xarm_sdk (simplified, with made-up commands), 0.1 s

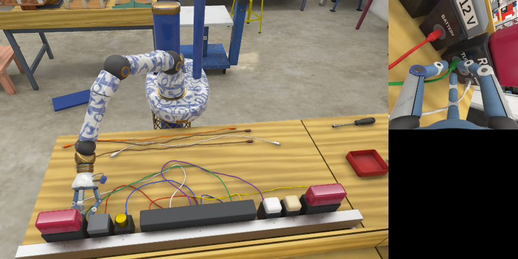R 683 -358 58, 87 -1 -50, 25 -86 44, 22, tips 0 -20 146, 15 9 146, -16 9 146. Base. Camera 1170 -40 962, -69 10 -72, 13 99 2
arm.set_servo_cartesian([683.3, -358.3, 58.0, 138.6, -48.3, 49.4])
arm.set_gripper_position(129)
arm.move_thumb(0.0, -20.1, 146.5)
arm.move_index(15.0, 8.6, 146.1)
arm.move_middle(-16.3, 9.5, 146.4)
base.move(0.0, 0.0, 0.0)

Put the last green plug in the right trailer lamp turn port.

arm.set_servo_cartesian([659.7, -359.3, 82.8, 138.4, -48.3, 49.5])
arm.set_gripper_position(173)
arm.move_thumb(0.0, -22.4, 146.5)
arm.move_index(19.2, 10.9, 146.5)
arm.move_middle(-20.3, 11.6, 146.9)
base.move(-0.1, 0.0, 0.0)
